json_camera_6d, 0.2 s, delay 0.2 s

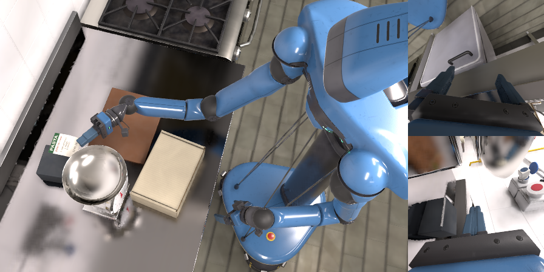R -438 21 1526, -69 62 -37, 8 -44 -89, 0. L 93 294 1683, -51 2 86, -77 43 -47, 94. Base. Camera 2469, 5 -42 -90
{"right": {"position": [-0.438, 0.021, 1.526], "rotation": [0.718, 0.647, -0.255, 0.081, -0.442, -0.893], "gripper": 0.000}, "left": {"position": [0.093, 0.294, 1.683], "rotation": [0.384, 0.901, 0.204, -0.768, 0.434, -0.471], "gripper": 0.094}, "base": [0.000, 0.000, 0.000]}

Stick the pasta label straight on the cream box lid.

{"right": {"position": [-0.437, 0.004, 1.490], "rotation": [0.718, 0.647, -0.256, 0.081, -0.442, -0.893], "gripper": 0.000}, "left": {"position": [0.095, 0.278, 1.647], "rotation": [0.384, 0.900, 0.204, -0.768, 0.434, -0.471], "gripper": 0.094}, "base": [0.000, 0.000, 0.000]}
